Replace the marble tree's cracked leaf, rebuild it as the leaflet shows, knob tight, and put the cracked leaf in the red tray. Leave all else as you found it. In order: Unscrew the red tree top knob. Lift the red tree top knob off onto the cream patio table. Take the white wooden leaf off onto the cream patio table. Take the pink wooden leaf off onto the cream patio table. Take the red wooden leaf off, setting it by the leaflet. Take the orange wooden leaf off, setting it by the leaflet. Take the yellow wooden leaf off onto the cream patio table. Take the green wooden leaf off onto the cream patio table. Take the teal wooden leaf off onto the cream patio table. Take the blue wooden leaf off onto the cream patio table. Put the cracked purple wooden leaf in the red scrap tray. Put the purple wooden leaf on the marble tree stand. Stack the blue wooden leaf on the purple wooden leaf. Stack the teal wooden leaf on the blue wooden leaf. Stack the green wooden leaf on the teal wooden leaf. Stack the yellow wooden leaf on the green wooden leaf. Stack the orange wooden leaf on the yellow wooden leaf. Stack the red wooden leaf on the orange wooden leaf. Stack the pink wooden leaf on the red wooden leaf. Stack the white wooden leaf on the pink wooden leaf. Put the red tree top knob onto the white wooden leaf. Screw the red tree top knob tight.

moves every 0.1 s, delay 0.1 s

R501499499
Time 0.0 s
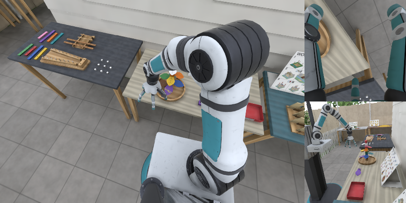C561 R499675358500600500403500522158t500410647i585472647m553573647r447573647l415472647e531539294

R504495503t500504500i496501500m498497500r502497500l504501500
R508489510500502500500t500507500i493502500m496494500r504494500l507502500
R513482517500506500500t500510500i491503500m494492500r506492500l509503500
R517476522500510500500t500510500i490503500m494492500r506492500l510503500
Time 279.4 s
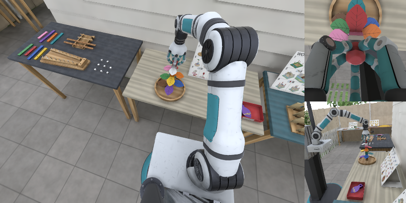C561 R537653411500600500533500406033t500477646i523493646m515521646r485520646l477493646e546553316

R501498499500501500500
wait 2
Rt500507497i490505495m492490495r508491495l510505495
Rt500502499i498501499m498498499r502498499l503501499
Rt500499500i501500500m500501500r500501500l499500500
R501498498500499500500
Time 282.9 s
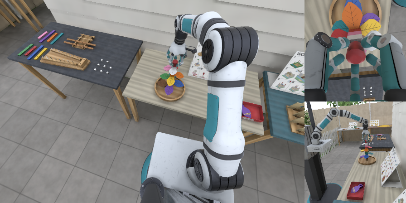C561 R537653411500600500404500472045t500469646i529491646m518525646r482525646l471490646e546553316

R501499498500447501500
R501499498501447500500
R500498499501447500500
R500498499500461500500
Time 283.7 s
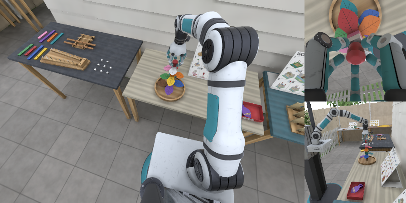C561 R537653411500600500487500401045t500469646i529491646m518525646r482525646l471490646e546553316

Rt500503500i497500500m498497500r502498500l502501500
Rt500506500i494502500m497496500r504495500l506502500
Rt500509500i491503500r506492500l509503500
R501499498500501500500t500504500i496501500m497496500r503497500l504501500
Rt500504500m499500500r500501500l504501500
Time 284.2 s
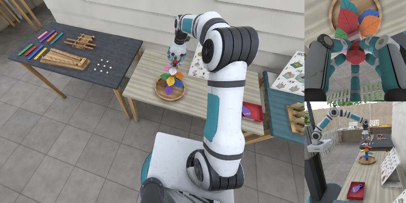C561 R537653411500600500487500401037t500475646i525492646m516522647r484522647l475492646e546553316

R501499499500504500500t500502499i495502498m497496498r503495497l504501498
R501499499500522500500t500508496i489504494m493491494r508489494l511504494
R501499498500541500500t500512494i482506491m489485491r512483491l517506491
R501499498500550500500t500512494i482506491m488485491r511484491
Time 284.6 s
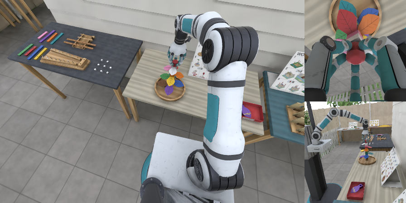C561 R537653411500600500473500404034t500477646i523492646m516521646r485521646l477492646e546553316

R500499499500552500500i483506491
R500498499500553500500
R500498499501553500500
R500499499501553500500i483507491
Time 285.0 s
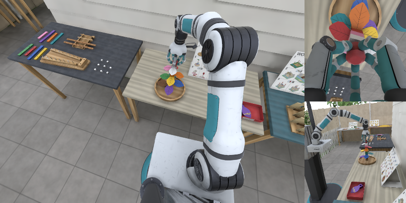C561 R537653411500600499414500450032t500477646i522492646m515520646r485520646l478493646e546553316

R500498499500553500500
R500498500500553500500
R500499500500553500500
R500499500501553500500
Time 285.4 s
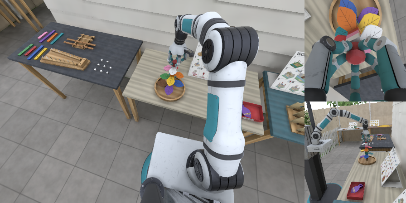C561 R537653411500600500403501526032t500477646i523492646m515520646r486520646l478492646e546553316

R501499500501554500500
R501499500501554500500
R501499500500553501500
R501499500500553501500
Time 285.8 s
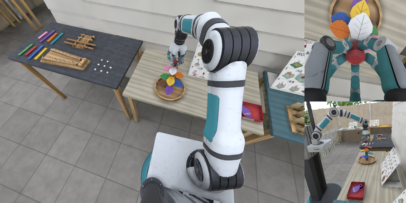C561 R537653411501600500452500588032t500477646i522492646m515520646r485520646l478492646e546553316

R501499500500553500500t500512494m489487492
R501498500501553500500
R501498500501553500500
R501499500500553500500
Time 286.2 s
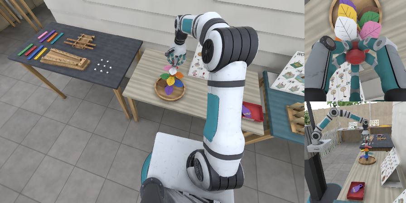C561 R537653410500600500528500596032t500477646i522492646m515520646r485520646l477492646e546553316

R501499500500553500500
R501498500501553500500
R501498500501553500500
R502499500500553500500
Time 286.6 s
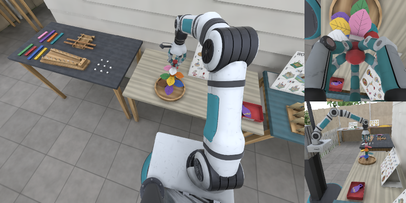C561 R537653411500600500588500547032t500477646i522492646m515520646r485520646l477492646e546553316

R502499500500553500500
R502498500500553500500
R502498499501553500500
R502499499501553500500
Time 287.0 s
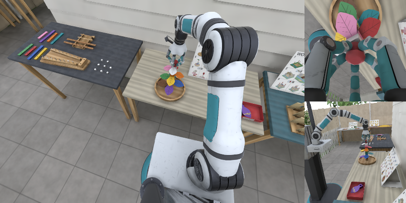C561 R537653411500600499595500470032t500477646i522492646m515520646r485520646l477492646e546553316

R501499499500553500500
R501499499500553500500
R501498499500540500500
R501498499500518500500
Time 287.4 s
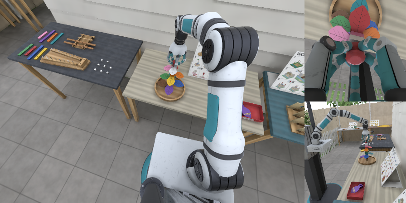C561 R537653411500600500546500411032t500477646i522493646m515520646r485520646l477492646e546553316

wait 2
Rt500508496i489505494m493491495r508490494l512504494
Rt500502499i497502499m498497499r502497499l504501499
Rt500499500i501500500m501500500r500501500l499500500
hold
Rt500499500m500500499r500500499
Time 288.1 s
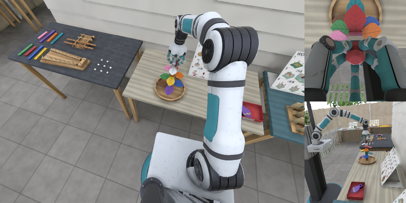C561 R537653411500600500531500405036t500476646i524492647m516521647r484521647l476492647e546553316

R501499498500496500500i501500500m500501500r500500499l499500500
R501499498500478500500t500497500i503499500m502503500r498502500l497499500
R501499499500459500500t500495500i505498500m503504500r497504500l495498500
R501499499500449500500t500495500r498504500
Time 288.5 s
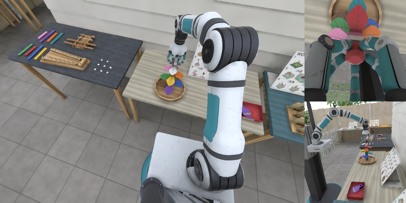C561 R537653411500600500551500414039t500473646i526492646m516523647r483522646l474491647e546553316

R500499499500447500500m501501500r499502500l497499500
R500499498500447500500l499500500
R501499498500447500500
R501499499500447500500
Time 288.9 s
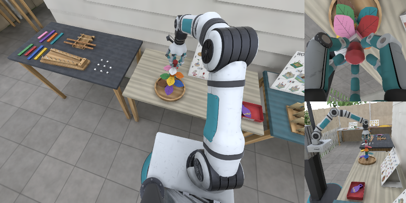C561 R537653411500600500597500476046t500469646i529490646m518525646r481525646l470490647e546553316

R501499499500447501500
R501499499500447501500
R501499499500447500500
R501499499500447500500
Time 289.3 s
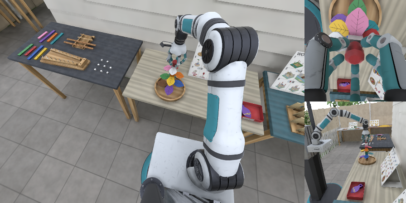C561 R537653411500600500585500552046t500469646i529490646m518525646r481525647l470490647e546553316

R500499498500447500500
R501499498500447500500
R501498499500447500500
R501498499500447500500
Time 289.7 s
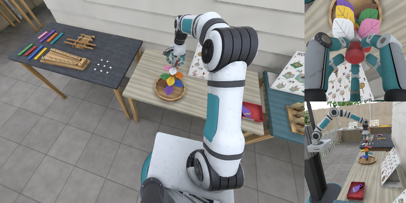C561 R537653411500600500522500598046t500469646i529490646m518525646r481525647l470490647e546553316

R501499499500447500500
R501499498500447500500
R501499498500447500500
R500499499500447500500
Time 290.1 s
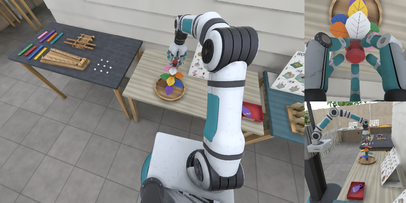C561 R537653411500600500446500584046t500469646i529490646m518525646r481525647l470490647e546553316

R500499499500447500500
R501499499500447500500
R501498498500447500500
R501498498500447500500
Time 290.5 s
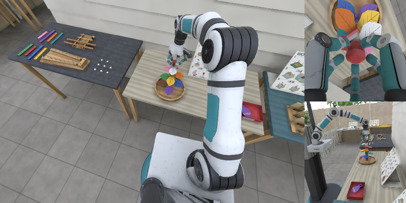C561 R537653411500600500402500520046t500469646i529490646m518525646r481525647l470490647e546553316

R501499499500447500500
R501499499500447500500
R501499499500447500500
R500499498500447500500
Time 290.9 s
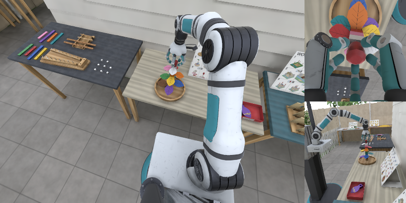C561 R537653411500600500417500444046t500469646i529490646m518525646r481525647l470490647e546553316

R500499498500447500500
R501499499500448500500
R501499499500461500500
R501499499500482501500
